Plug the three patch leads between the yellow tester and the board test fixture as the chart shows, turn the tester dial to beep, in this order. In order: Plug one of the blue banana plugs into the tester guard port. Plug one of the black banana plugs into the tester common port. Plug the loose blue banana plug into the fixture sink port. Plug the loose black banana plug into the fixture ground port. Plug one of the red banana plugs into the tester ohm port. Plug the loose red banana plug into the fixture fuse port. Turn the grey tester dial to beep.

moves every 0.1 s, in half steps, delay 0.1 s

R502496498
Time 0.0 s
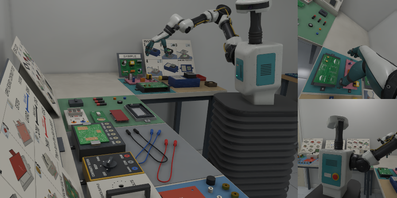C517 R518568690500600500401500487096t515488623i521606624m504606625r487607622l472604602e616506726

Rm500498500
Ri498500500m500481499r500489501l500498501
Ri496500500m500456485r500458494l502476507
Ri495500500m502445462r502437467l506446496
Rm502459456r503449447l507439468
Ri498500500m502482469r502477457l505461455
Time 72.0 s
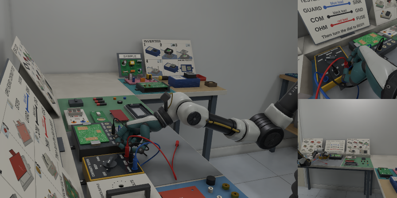C517 R490607450469574441410496543012t517528607i517566608m507543574r490541564l479539559e604597479

R547456557544494497500r500500502
R556466563559492494500
R558478562565490492500
R559492558568490490500
R557500556568490488500
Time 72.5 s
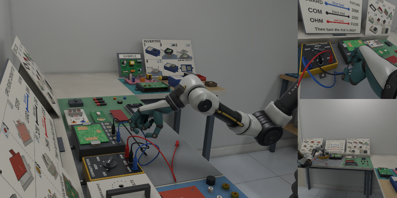C517 R501601465474593473407484534011t517528607i517565608m507543574r490541566l479539560e607597485

R558506554569492484500
R558510554567494482500
R558514552565496482500
R560518552566496480500
R562522552566496478500
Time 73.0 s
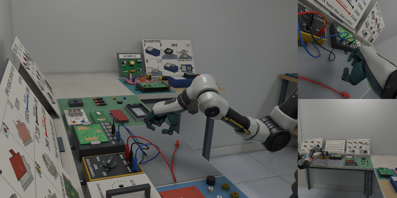C517 R515603480487596524404482520011t517528607i518565608m507543574r490541566l479539560e612600481

R562526552567498474500
R563532551563500473500
R560536546557502474500
R545536536541502480500
R529532525527502488500
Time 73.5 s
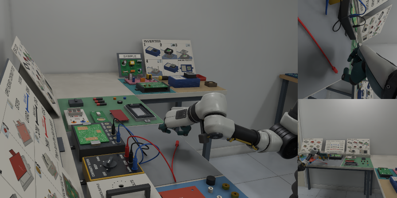C517 R530610494505573568401495513011t517528607i518565608m507543574r490541566l479539560e622604476

R514518511513502495500
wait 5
R500498498
hold
hold
hold
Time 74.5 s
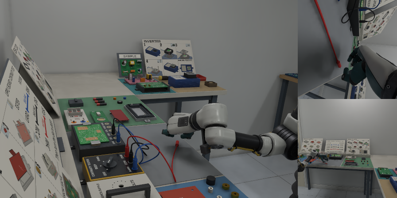C517 R533614496509567574401498514011t517528607i518565608m507543574r490541566l479539560e625605476

R502504502500502498500t500501499i500498499
R503512507t501505498i501496498m500500498r500500498l500500498
R502522509t500502499i500498499m500501500r500499500l500500499
R503528507500502500500t501505499i501496499m500500498r500500498l500500498
R502528502t500498501i500502501m500500501r500500501l500500501
R502522500
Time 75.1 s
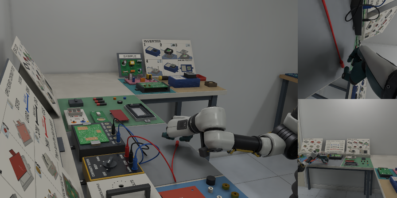C517 R533618498510567574401499515006t518532605i518562606m507543573r490540565l479539558e626605477

R500514498
R500508498
hold
hold
Rt500505501i500496501
R502498498
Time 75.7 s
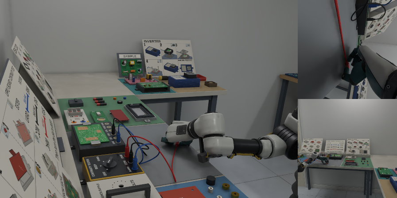C517 R533622498510567574401499515009t517530606i518564607m507543574r490540566l478539559e627605477

Ri500495500
Rt501502500i501495500
Ri501495500
Rt501497500i501495500
Rt501499499i500498499
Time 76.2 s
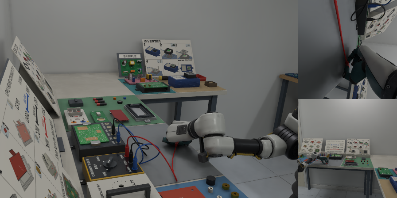C517 R533622498510567574401498515002t517534607i518559608m507543574r490540566l478539559e627605477

Rt501504497i501495497m500500498r500500498l501500498
Rt501508496i501493495m500500497r500500497
R502500498t501508496i501492495m500500497l501500497
Rt501509496i502491495m500500497r500500497
Ri502491496m500500497r500500497l501500497
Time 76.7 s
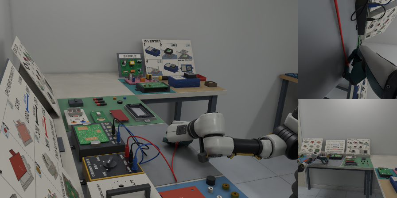C517 R533622498510567573401498515001t518534606i518557607m507543571r490540564l479539557e627605477

Rm500500497
Rm500500497r500500497l500500498
Rm500500497l500500498
Rm500500497r499500497l500500498
hold
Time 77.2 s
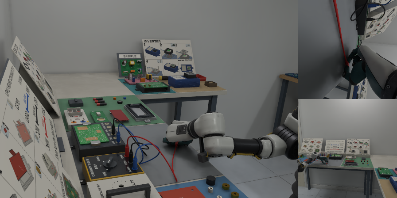C517 R533621498510567574401498515001t518534606i519557608m507543567r491540559l479539554e627605477

Rm500501498r500501498l500501499
hold
hold
R500484498m500501499r499501499l500501499
R494466499498500502500
R467436501485502511500t501507497i501492496r499501499l500501499
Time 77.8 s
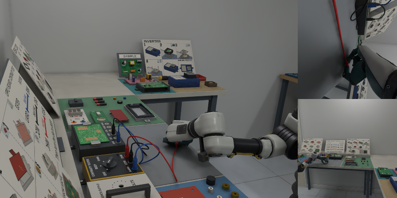C517 R533620498511567573401499515001t518534606i519557608m507545563r490541557l479541552e627605477

R438422501469504522500t501504498i500495497r500502499
R416422502455506529500
R409438505448508530500t500503499i500496498r500501500
R407450506446512531500
R408460507446514531500t500504498
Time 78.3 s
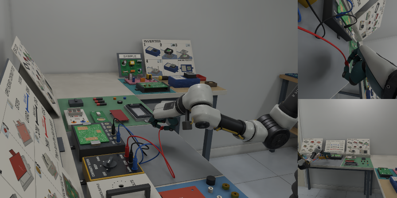C517 R516606498499587550404486522002t518534606i519557608m507545563r490543556l478541551e613600485

R415468506447516529500t500506497i501494497
R418472509445518529500i501494496
R420476511443520528500t500508496i501493496
R422480512445520527500i502492495
R426484512445522525500t501509495
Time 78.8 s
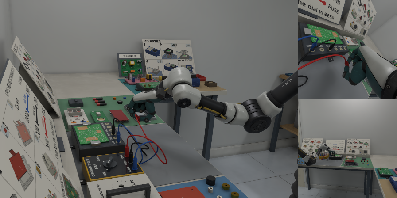C517 R494600499481598509413479545002t518534606i518557608m507545563r490543556l478541551e600590495

R430488513445522525500
R433494516445522525500t501510495i501490495
R433498516443524525500
R437506517446524523500
R443512516450524522500
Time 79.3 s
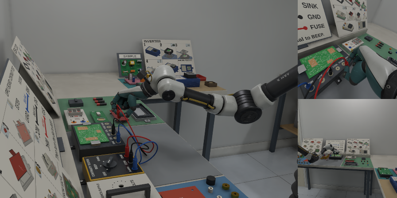C517 R476599501460587471427489567002t517534606i519557608m507545563r490543556l478541551e593583499

R461522512464516517500
R478528507477510509500
R494520501491504504500
Rt501507497i501493496
R504498499t501504498i501495497
